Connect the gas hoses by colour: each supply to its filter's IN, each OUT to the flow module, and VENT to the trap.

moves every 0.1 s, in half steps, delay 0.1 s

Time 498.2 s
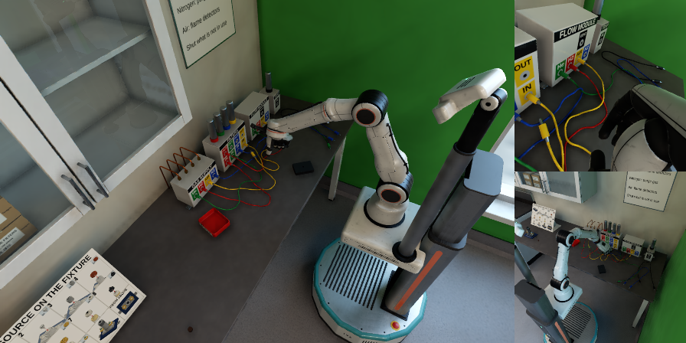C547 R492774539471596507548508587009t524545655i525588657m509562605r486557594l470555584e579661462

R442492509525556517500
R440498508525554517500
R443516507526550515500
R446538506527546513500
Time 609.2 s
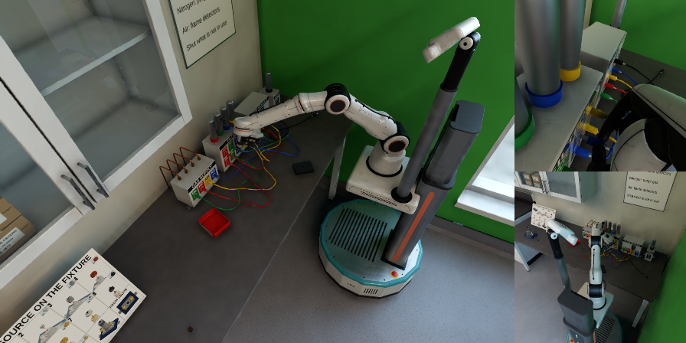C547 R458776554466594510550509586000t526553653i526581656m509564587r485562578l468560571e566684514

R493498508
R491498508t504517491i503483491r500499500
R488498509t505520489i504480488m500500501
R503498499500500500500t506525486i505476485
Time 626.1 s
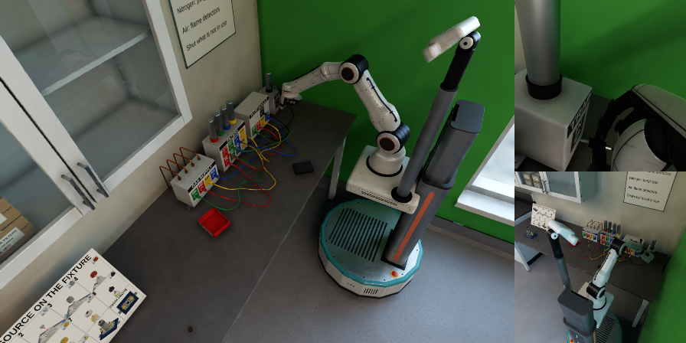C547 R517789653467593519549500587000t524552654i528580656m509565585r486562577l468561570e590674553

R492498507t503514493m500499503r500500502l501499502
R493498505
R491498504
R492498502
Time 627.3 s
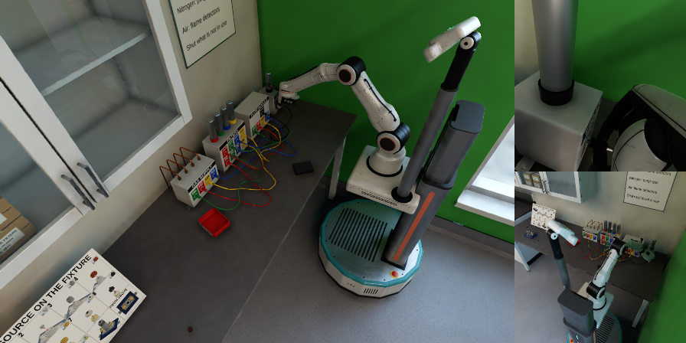C547 R513789656467593519550500587000t524552653i526579656m509564588r486561579l468560572e588677555

Rt505524487i505477486
R499498502499502497500t502509496i502491496
R503500499496502495500t500499500i500500501
R503500499498502496500t500499500i500501500
R505500498t500498500i500502500
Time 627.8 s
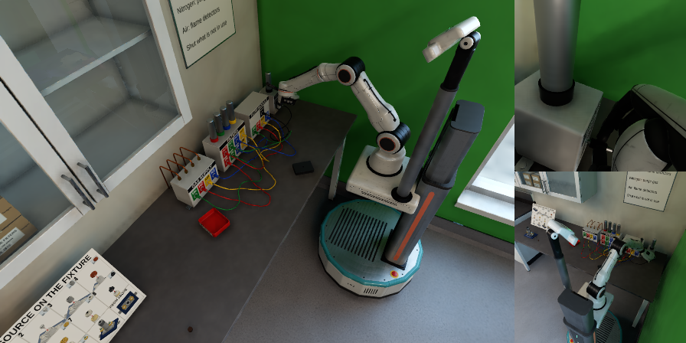C547 R513789656469593518551500586001t523550654i526581657m509564588r486561579l468560572e587678555

R511498493t501498499i500502499
R520494489t500497499i499503499
R524492486i499503499
R522492485t500499500i499503500m500499503r500499502l500499502
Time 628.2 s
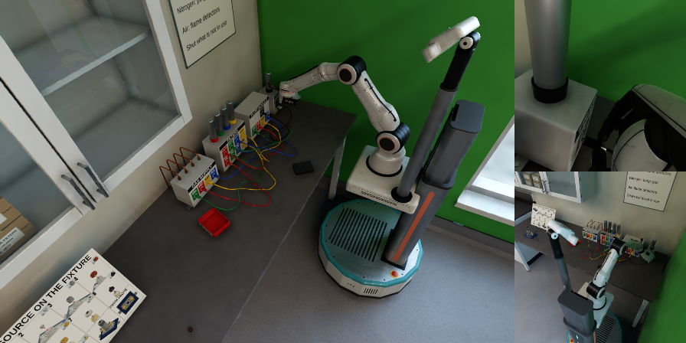C547 R516788654469593518551500586005t524547653i526583655m509564588r486561579l468560572e589676554

R515496490t500500501m500498509r500498506l500499504
Ri500502501m500497511r500498505l501497508
Rm500498510r500498509l501498505
Rm500500503r500500506l502496505
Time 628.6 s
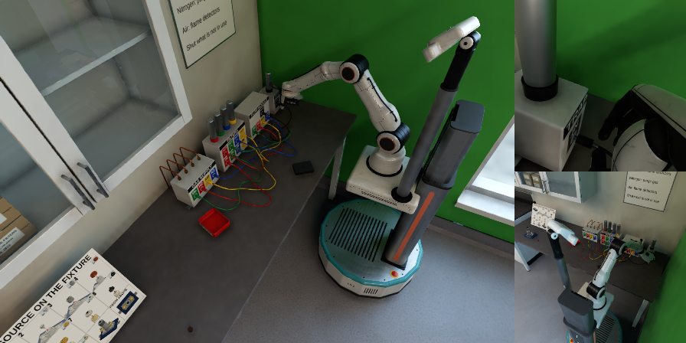C547 R518788653470593518551500586005t524547654i525587656m509561599r486558586l469557579e591674553

Rm500500503r500500505l501498504
Rm500500503r500500503
R502498497m500500503r500500503l501500502
Rm500501503r500499502l501501502
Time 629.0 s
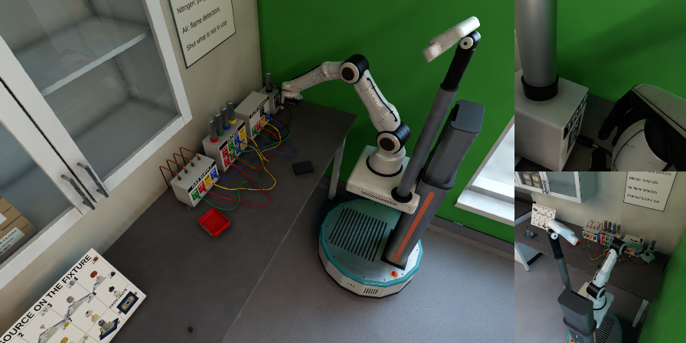C547 R518788653470594518551500586005t524547654i525587656m509561603r486558591l469555582e591674553

Rr500499502
R501500498
Rl500500501
Rm500500501
Rt501504500i500495500
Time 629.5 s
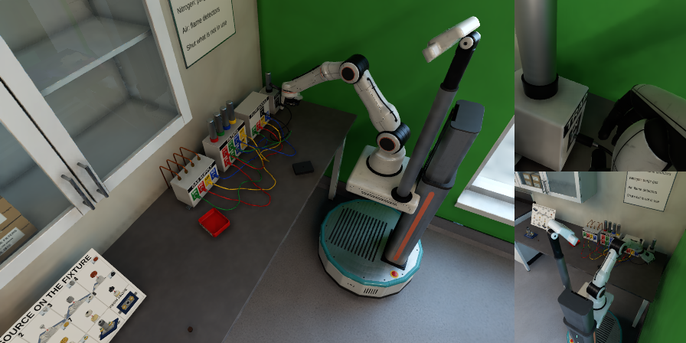C547 R518788652470594518551500586006t524547654i525587656m509561605r486557594l470555585e590674553

R502498501
Rt500504501i500495500
Rt500503501i501495500
Ri501495500
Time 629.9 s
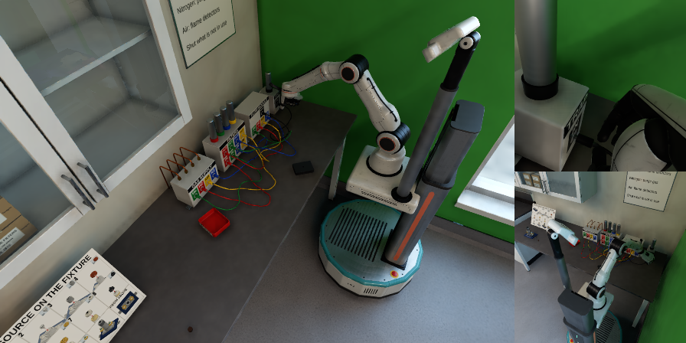C547 R518788653470594518551500586000t524551655i526581657m509561605r486557594l470555585e590674553

Rt500503500i500495500
R498498499t500504500i500495500
R496498500t500504500i500496500
R492498502t500504500
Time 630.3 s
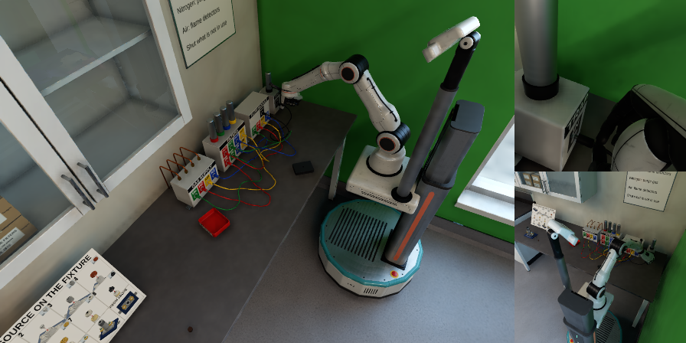C547 R518788653470594518551500586000t524555655i526577657m509561605r486557594l470555585e590674553

R488496505t500500499i500499499
R485494505t503512493i503487492m499500498r500500498l500500498
R481492510t505524485i506476483m500500495r500500496l501500496
R479492509t507533477i508468475r500500496l501501496
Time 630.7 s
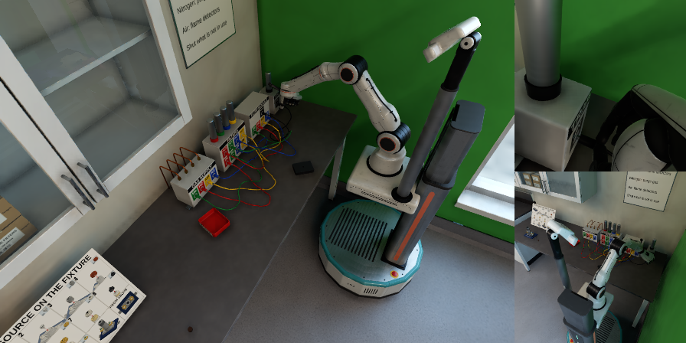C547 R517789653470594518552500586000t524556655i527577657m509561604r486557593l470555584e589675554

Rm500500495r500500496l501501496
Rm500500495r500500496l501501496
Rt507533478i508467475r500500496
R479492509m500500496r500501496l500501497
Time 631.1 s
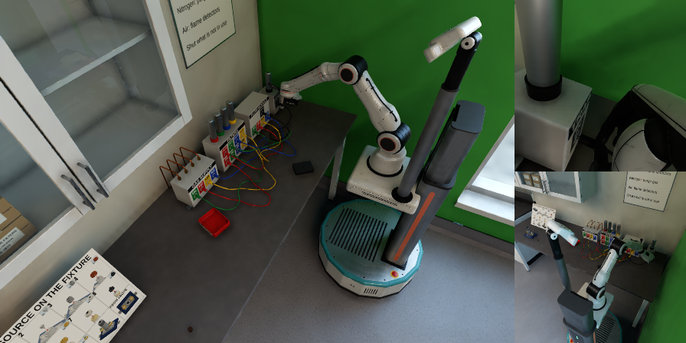C547 R517789653470594518552500586000t523556654i526577657m509562597r486557587l470557578e589676554

Rm500500496r499501496l500501497
hold
Rt507533477m500500496r499501496l500501497
R475494511
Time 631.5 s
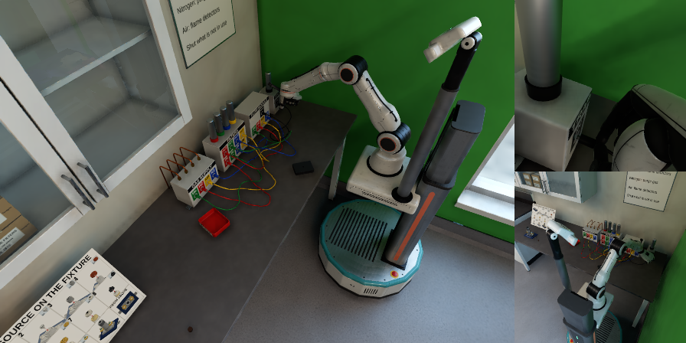C547 R517789653470594518552500585000t523557655i526577658m509562593r486558583l469558575e589676554

R472494514i508466474m500501497l500501498
R470494517m500502498r500502498l500501499
R468494516
hold
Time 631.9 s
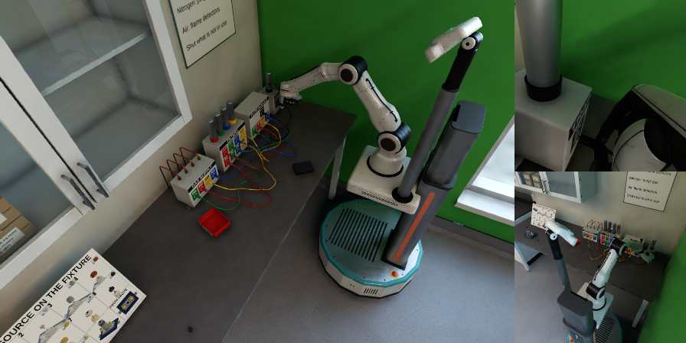C547 R517789653470594518552500585000t523557655i526577657m509564589r486560580l469559572e589676554

hold
R467494518
hold
R466494520
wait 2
R470492517
R472488514
hold
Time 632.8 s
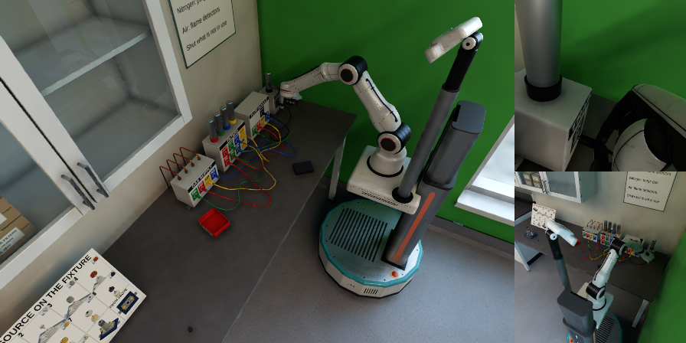C547 R517789653470594518552500585000t523557655i526577658m509564589r486560580l469559572e589676554

R469486514
R468486516
hold
hold
R477488508
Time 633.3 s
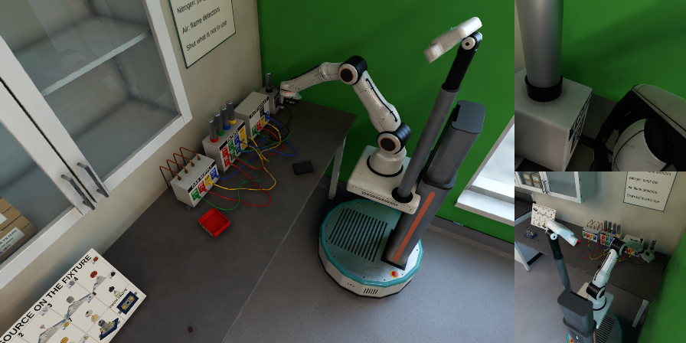C547 R517788653470594518552500585000t523557655i526577658m509564589r486560580l469559572e589676554

R486488504
R487490502
R487492502
hold
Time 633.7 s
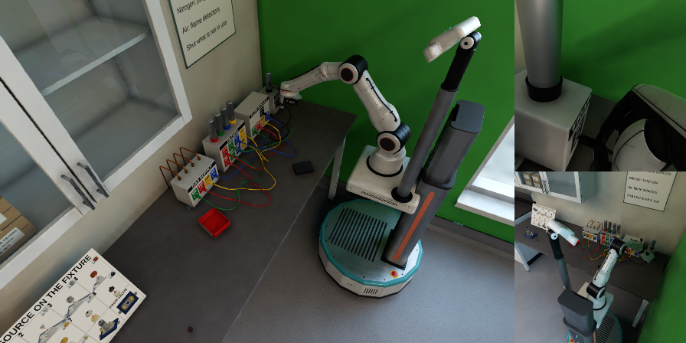C547 R517788653470594518552500586000t523557655i526578658m509564589r486560580l469559572e589675553

hold
R484490505
R481488505
R477488508
R474486508
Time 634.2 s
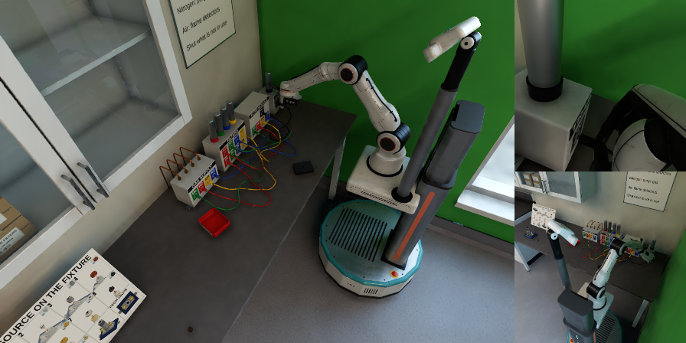C547 R517788653470594518552500585000t523557655i526578658m509564589r486560580l469559572e589675554

R473486510
R476490509
hold
R476490509
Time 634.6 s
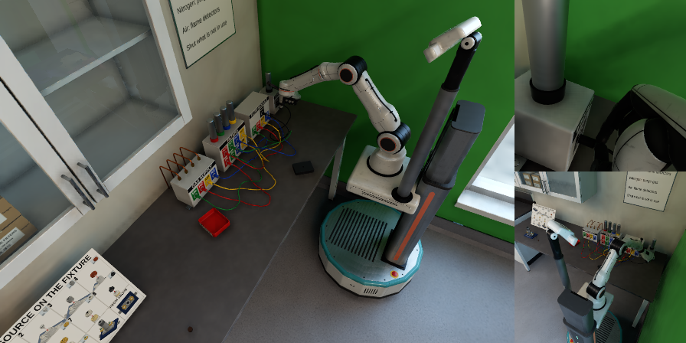C547 R516787653471594518553500585000t522557655i526578658m509564589r486560580l469559572e588676554

hold
hold
R489494503t507529479i507468476m500500501r500501501l500500501
R501498498t505514490i504484488m500497505r500499505l500500503
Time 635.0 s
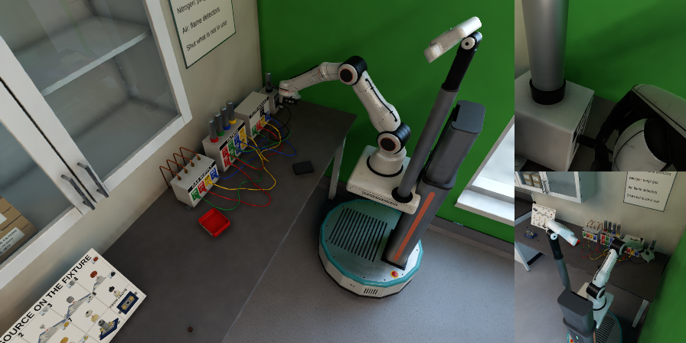C547 R516787653471594518553500585000t522557655i526578658m509564589r486560580l469559572e588676554

R503500499t502495499i500503496m499500508r500497512l501498506
R501500498t502487501i499511498m500499509r500499508l501496510
R502496497t502486501i499513500m500500507r500499504
R505490496t501489501i499511502m500500503r500500503l501499505
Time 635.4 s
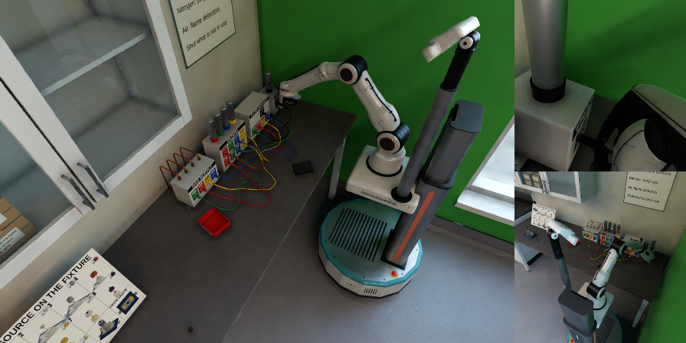C547 R516788653470593518551500586001t524550655i526584655m509562598r486558590l469556581e589675553

R510470494t500497500i499503501m500500503r500499504l501500502
R517450491t500501499i500499500m500500505r500500503
R535436479i500498500r500500502
R549434470t500501500
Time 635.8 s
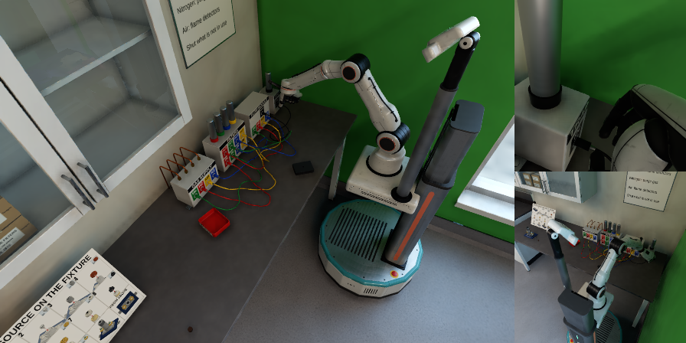C547 R518780652469593519551499586010t525544655i525590657m509562603r486557593l470556584e595669549

R538456478
hold
hold
R500500500
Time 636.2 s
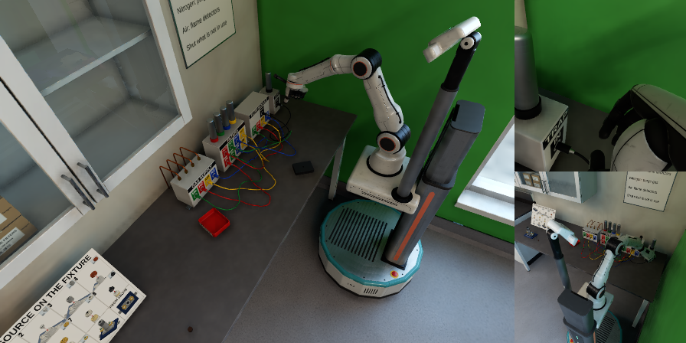C547 R525773648469593519551500586009t525545655i525589657m509562605r486557594l470556584e599665545

R506496497t499497500i499503500
R525486484t499491500i499509500
R546472471t498486503i498514503
R568458458t495484512i497516513
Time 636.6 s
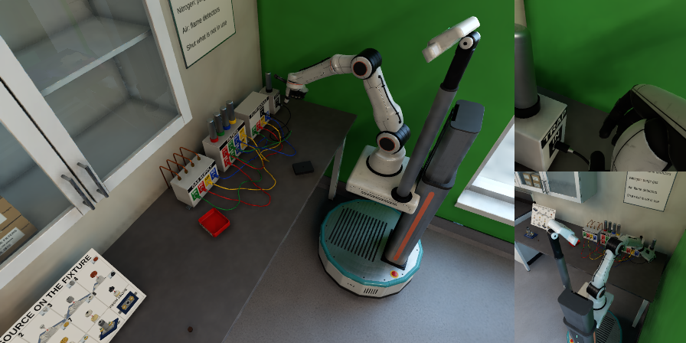C547 R528772646470593518551500586017t524539655i524595657m509562605r486557594l470556584e604661542

R581454451t497485518i497516520
R590450447t502484517i499512515
R590450447t502485510i500516508
R588450446t500482504i500517502
